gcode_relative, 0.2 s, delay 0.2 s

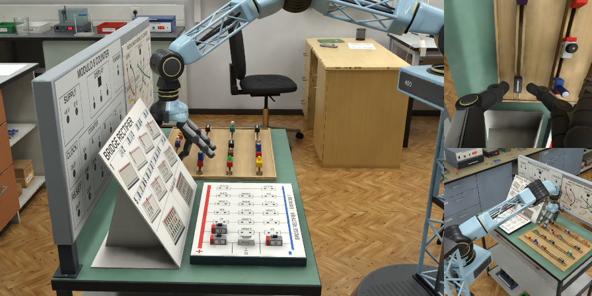R 907 -146 57, -1 0 -100, -96 28 1, 34, tips 0 -30 176, 30 125 157, 0 27 178, -30 125 157. Camera 1096 1321 630, -22 -91 -35, -97 23 -1

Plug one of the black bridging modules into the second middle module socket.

G91 G1 X0.0 Y0.0 Z0.0 A0.0 B0.0 C0.0 S5.6
M100 (thumb) 0.0 4.4 -3.0
M100 (index) 0.0 -3.4 2.8
M100 (middle) 0.0 -9.7 -4.9
M100 (ring) 0.0 -3.8 3.8
